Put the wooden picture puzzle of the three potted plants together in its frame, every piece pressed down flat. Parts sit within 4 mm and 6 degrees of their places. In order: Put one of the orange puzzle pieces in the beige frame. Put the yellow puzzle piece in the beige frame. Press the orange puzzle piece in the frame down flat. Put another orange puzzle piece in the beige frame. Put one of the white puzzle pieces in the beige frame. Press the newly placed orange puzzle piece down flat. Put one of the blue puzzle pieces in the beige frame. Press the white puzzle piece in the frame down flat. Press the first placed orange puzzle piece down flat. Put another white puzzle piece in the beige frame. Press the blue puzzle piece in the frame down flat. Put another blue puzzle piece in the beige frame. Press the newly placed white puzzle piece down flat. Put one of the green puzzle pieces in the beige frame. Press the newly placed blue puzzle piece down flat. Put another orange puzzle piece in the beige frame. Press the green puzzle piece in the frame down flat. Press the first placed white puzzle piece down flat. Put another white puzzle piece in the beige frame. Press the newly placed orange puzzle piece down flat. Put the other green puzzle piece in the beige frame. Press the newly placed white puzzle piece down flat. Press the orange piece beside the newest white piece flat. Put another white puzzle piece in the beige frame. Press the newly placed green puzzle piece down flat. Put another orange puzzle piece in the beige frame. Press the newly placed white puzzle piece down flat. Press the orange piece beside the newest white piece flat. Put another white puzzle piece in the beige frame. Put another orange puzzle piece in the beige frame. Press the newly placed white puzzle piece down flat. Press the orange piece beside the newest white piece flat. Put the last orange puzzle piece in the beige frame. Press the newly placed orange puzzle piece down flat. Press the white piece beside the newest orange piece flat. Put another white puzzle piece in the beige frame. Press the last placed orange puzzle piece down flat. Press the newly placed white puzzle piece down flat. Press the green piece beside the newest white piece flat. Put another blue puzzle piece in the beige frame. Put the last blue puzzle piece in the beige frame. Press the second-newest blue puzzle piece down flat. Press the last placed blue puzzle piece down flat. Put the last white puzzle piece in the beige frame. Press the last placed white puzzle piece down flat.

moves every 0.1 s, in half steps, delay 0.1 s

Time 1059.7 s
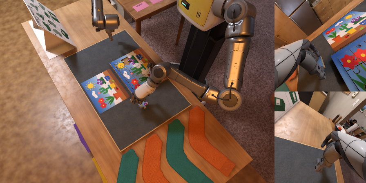C561 R453743493500600500475500597030t515519622i516582623m507547580r489543571e450650539 L502751380499600500583501556026t515479623i517422624m507451569r489454561e605709359

R457498477 L485484550
R433500464 L476492577503498501500e444522526
R421500459 L468498601e427532541
R424498460 L464498616e415536554
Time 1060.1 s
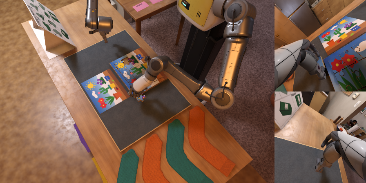C561 R443743487500600500475500597030t515519622i516582623m507547580r489543571e450650535 L498749392499600501583501556026t515479623i517422624m507451569r489454561e599712362

R442496469 L463498623e410536565
R463496480 L463498626500498500500e409532573
R482496491 L463498626e410528579
R495498498 L463498626e412522582
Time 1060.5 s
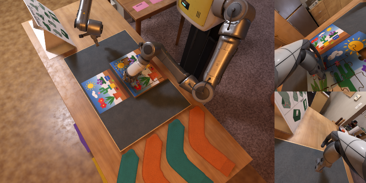C561 R432743481501600500475500597030t515519622i516582623m507547580r489543571e450651529 L490749416499600501582501557026t515479623i517422624m507451569r489454561e582719375

L462498624e416516587
L463498623e420510590
L467498613500498500500e430504584
L474498591
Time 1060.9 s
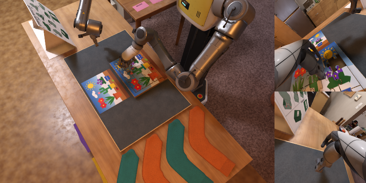C561 R431743481500600500475500597030t515519622i516582623m507547580r489543571e450651529 L482749442499600501582500558026t515479623i517422624m507451569r489454561e565723393

L481500565
L491504540
L497506521
L499508507
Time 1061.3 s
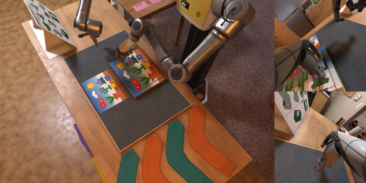C561 R431743481500600500475500597030t515519622i516582623m507547580r489543571e450651529 L478750454499600500581500558026t515479623i517422624m507451569r489454561e556724405

L500506500
L502502499
hold
hold
hold
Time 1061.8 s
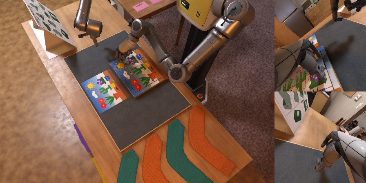C561 R431743481500600500475500597030t515519622i516582623m507547580r489543571e450651529 L478751455499600501581500558026t515479623i517422624m507451569r489454561e556724406

L504498498
R504496498
L503498496
hold
L504498498
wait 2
L504498503
L502500504503500501500
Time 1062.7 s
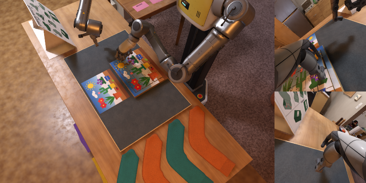C561 R431743481500600500475500597030t515519622i516582623m507547580r489543571e450651529 L478751454499600501581501558026t515479623i517422624m507451569r489454561e557724405

hold
L503500501
L504504500
L504508500
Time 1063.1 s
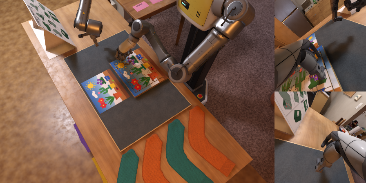C561 R431743481500600500475500597030t515519622i516582623m507547580r489543571e450651529 L478752455499600502581500558026t515479623i517422624m507451569r489454561e557724406

L502508499
L502504499
hold
L504500500
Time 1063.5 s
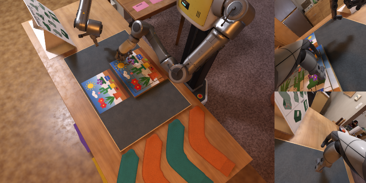C561 R431743481500600500475500597030t515519622i516582623m507547580r489543571e450651529 L478753455499600502581500558026t515479623i517422624m507451569r489454561e557725406

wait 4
Lt501493499i501507498
Lt500501500i500501500
Li500499500
Lt500501500
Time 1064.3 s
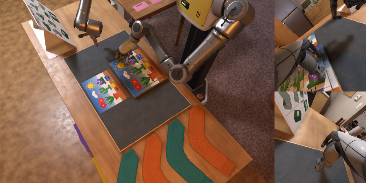C561 R431743481500600500475500597030t515519622i516582623m507547580r489543571e450651529 L478753455499600502581500558027t515479623i517422624m507451569r489454561e558725406

Lt500501500i500498500m500500501r500500501
Lt499503501i499496500m500501505r500502505
Lt500501500m500502508r500501506
Lm500501508r500501506
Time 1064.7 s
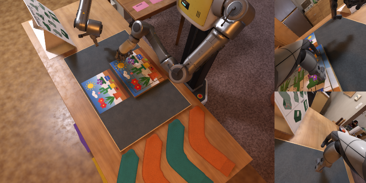C561 R431743481500600500475500597030t515519622i516582623m507547580r489543571e450651529 L478753455499600502581500558030t514481623i516419624m507452572r489455564e558725406

L504494500m500500506r500501505
L507488501r500501504
L519488502498500501500
L535492503497498499500e504502496
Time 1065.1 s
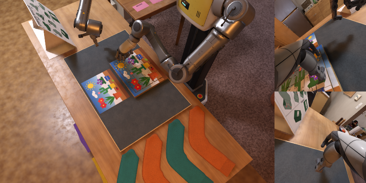C561 R431743481500600500475500597030t515519622i516582623m507547580r489543571e450651529 L478752455499600502581500558030t514481623i516418624m507453580r489456570e558725406

L538500504496498497500r500500501
L526508503
L512512501
L504512500
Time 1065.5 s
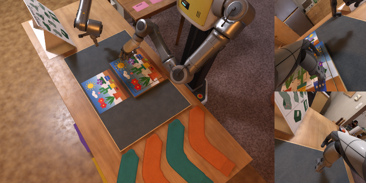C561 R431743481500600500475500597030t515519622i516582623m507547580r489543571e450651529 L484753456499600500581500559030t514481623i516418624m507453580r489456571e559726405

L502506499
hold
hold
L502492499
L505484497i500499500
